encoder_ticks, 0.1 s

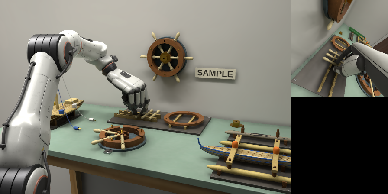R joints -15 37 65 -73 105 82, 735 26 39, 10 -6 -99, -3 -100 5, 0, tips 30 55 177, 30 90 178, 8 51 103, -13 47 96, -28 48 88. Torso joints 253. Base. Camera -350 -477 436, 89 38 -27, 38 -92 -3
1873,2472,2791,1220,3241,2979,0,30,55,177,30,90,178,8,51,103,-13,47,96,-28,48,88,253,0,0,2048

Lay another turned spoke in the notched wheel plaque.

1874,2474,2795,1223,3233,2986,0,30,54,178,30,90,178,8,51,103,-14,46,96,-27,48,88,253,0,0,2048
